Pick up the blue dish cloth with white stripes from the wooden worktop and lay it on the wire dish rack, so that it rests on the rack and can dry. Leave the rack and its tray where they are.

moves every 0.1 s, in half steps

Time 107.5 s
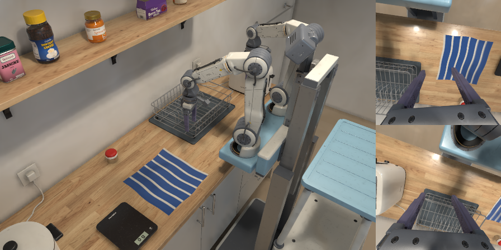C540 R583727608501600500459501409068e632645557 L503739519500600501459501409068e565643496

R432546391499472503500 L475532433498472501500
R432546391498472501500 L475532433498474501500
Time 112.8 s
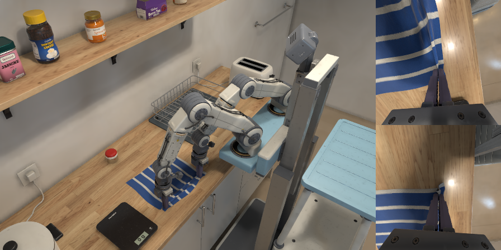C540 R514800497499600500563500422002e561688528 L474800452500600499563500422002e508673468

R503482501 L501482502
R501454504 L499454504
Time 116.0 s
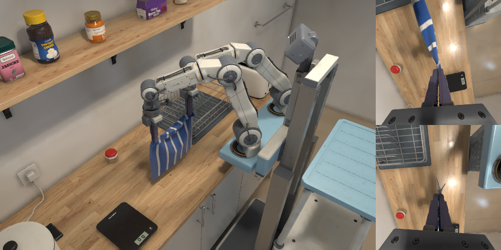C540 R502726528500600500567500426002e571663551 L466726482500600500567500426002e537648492

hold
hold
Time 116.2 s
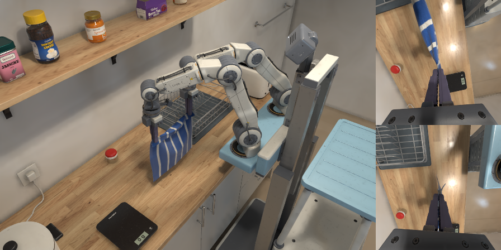C540 R502726528500600500567500426002e571663551 L466726482500600500567500426002e537648492

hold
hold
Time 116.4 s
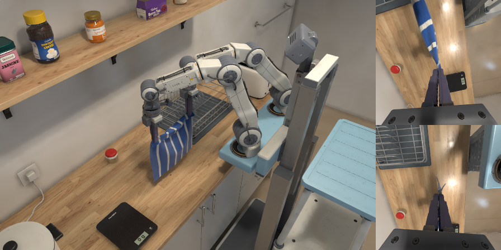C540 R502726528500600500567500426002e571663551 L466726482500600500567500426002e537648492

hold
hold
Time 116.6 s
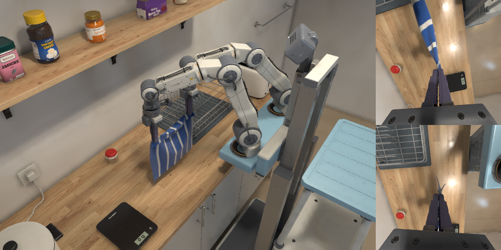C540 R502726528500600500567500426002e571663551 L466726482500600500567500426002e537648492

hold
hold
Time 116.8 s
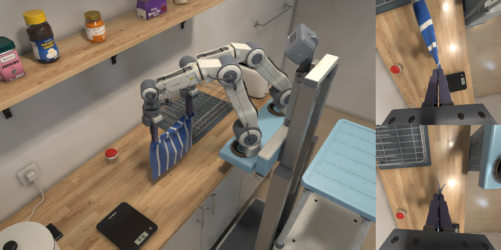C540 R502726528500600500567500426002e571663551 L466726482500600500567500426002e537648492

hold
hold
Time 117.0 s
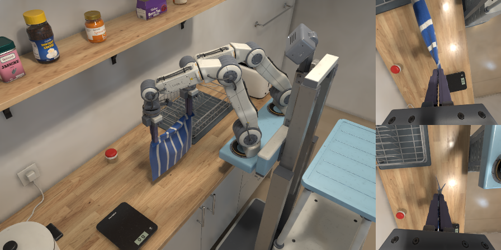C540 R502726528500600500567500426002e571663551 L466726482500600500567500426002e537648492

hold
R511500513 L511500515
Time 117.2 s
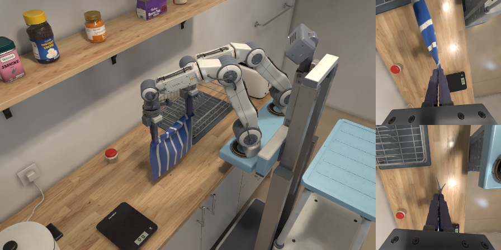C540 R502726528500600500567500426002e571663551 L466726482500600500567500426002e537648492

R525500532 L525500532
R546498561 L546500561
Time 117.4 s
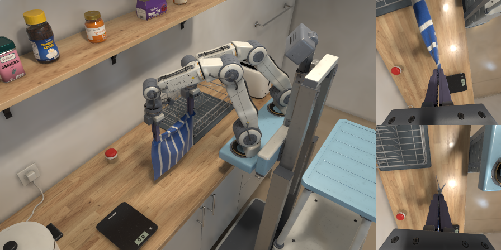C540 R504726531500600500567500426002e573661553 L468726485500600500567500426002e539647493

R564498583 L563500581
R575500598 L575500598
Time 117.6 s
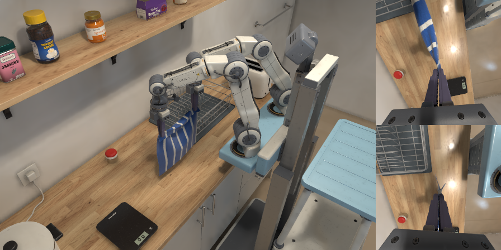C540 R510726539500600500567500426002e579656556 L474726493500600500567500426002e544646495

R580500607 L580500607
R579502611 L579500611
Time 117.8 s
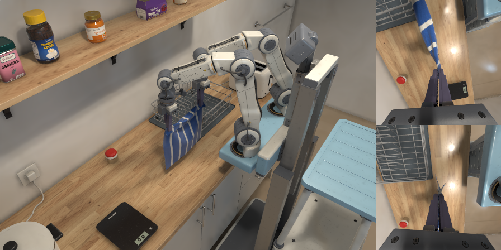C540 R517726548499600500567500426002e587651561 L481726503499600500567500426002e551644497

R578502614 L580502613
R576504614503498501500 L578502614
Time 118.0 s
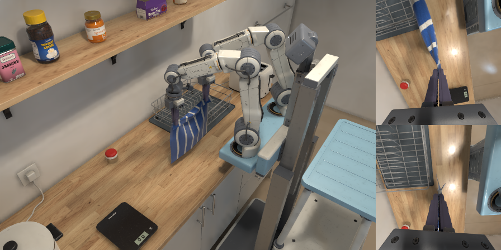C540 R524727559500600500567500426002e594648565 L488727513499600500567500426002e557644497

R575504617 L574504615502498499500
R573504618 L571506618
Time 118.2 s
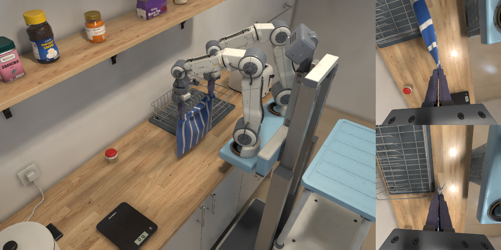C540 R531727569499600500568501427002e601646568 L495727523499600500568500426002e560643497

R569506619 L569506621504500501500
R565508620503500501500 L564508623
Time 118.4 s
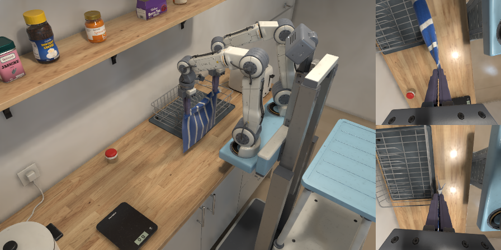C540 R537728580499600500568501427002e607645570 L501728534499600500568501426002e562643497

R560508624 L560508624504500501500
R550510627505500503500 L551512629504500501500
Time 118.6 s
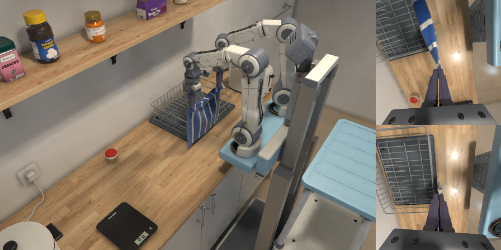C540 R541728588498600500568502427002e611644571 L505728542498600501567502426002e562643498

R541514630505500503500 L541516632505500503500
R525520633506500505500 L526520635507500502500
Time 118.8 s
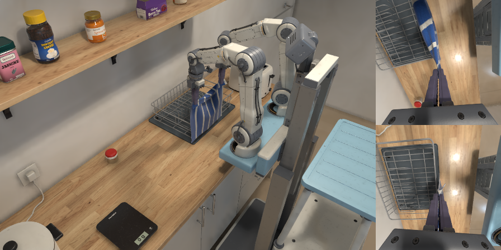C540 R546730602497600502568503427002e612644572 L510730556497600502567503426002e559644501

R506526632506500505500 L505526635508500504500
R472532624506500506500 L471532627510500505500
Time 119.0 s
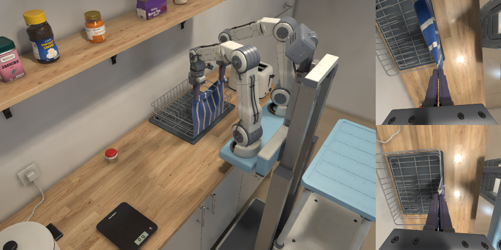C540 R546732614495600503568505427002e610644575 L510732568496600504567505426002e555645508

R439538613509500508500 L440540615511500507500
R416548600509500510500 L417548602511500507500
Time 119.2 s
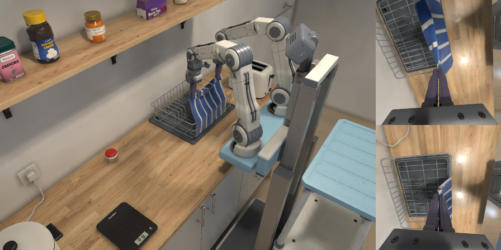C540 R543735622493600504568507427002e604646580 L507735576495600506567508426002e550647515

R407556590510500512500 L405556593511500507500
R404562583508500512500 L403562585511500509500
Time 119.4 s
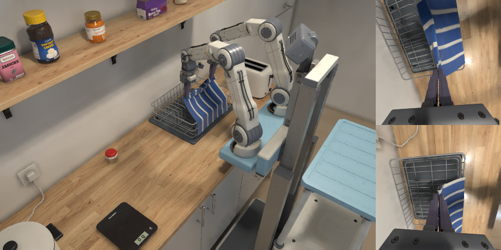C540 R535740630491599507567511427002e597649586 L499739584493599509567511427002e544651523

R405568578508502512500 L403568579511500509500
R410572574507502510500 L408574573509500510500
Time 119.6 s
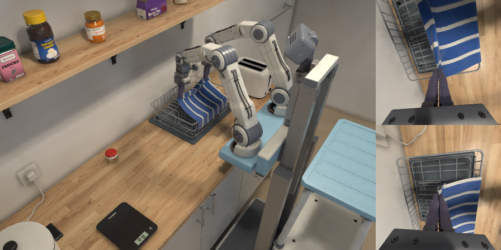C540 R525747639487599509567516427002e589654592 L488747593490599513567516427002e538655530

R415574569507500510500 L415576569509500508500
R423572562507500508500 L423574562509500508500
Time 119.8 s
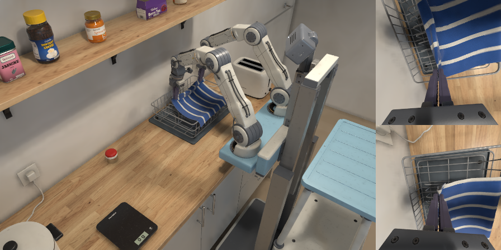C540 R517754645484598511566519427002e583659597 L481754599488598515566519428002e533661536

R429572554507500508500 L429572556509500508500
R438568549506500506500 L436568550506500506500
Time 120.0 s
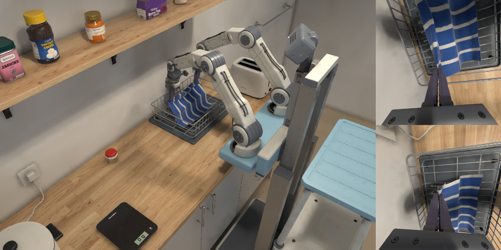C540 R511760650482598513566522428002e577665601 L475760604486598517566522428002e528667540

R444564543506500506500 L443564545506500506500
R453554536504500505500 L453554536
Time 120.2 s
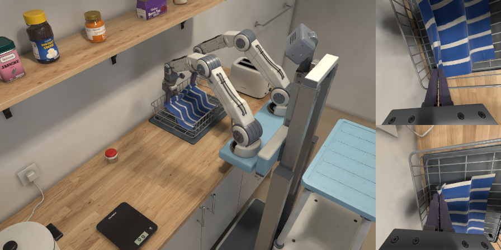C540 R506766654481597514565524428002e572670605 L470766608485597519566524428002e524673544

R462544527504500505500 L465544528504500505500
R478526515 L480526515
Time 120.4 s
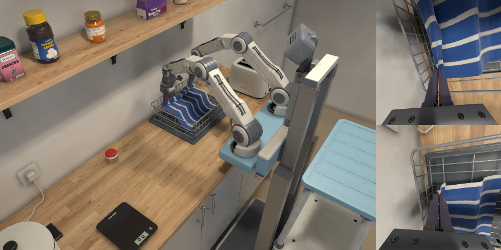C540 R504769656480597515565525428002e569675607 L468769610484597519565525429002e521677547

hold
hold
